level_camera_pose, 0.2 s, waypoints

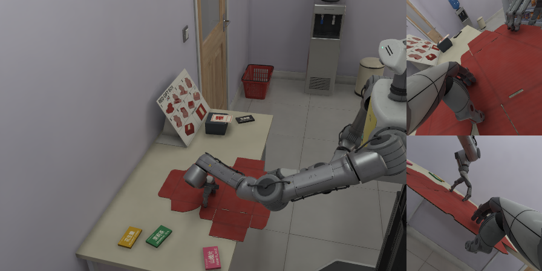R 260 1210 1369, -56 82 11, -81 -57 16, 55, tips 13 16 134, 25 86 135, 6 86 135, -11 87 131. L -27 1196 1311, 3 100 0, -28 0 -96, 78, tips 11 -3 133, 25 -98 135, 7 -96 134, -11 -99 131. Base. Camera 2064, -3 55 83, 100 5 0
R565802592444582511419443516055t500500500i500500500m500500500r500500500 L493799578503600500472500404078t500500500i500500500m500500500r500500500 B500500500

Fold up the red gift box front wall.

R564803592444582511419443516054m500499500 L493802577503600498473499404079t500499500m500497502
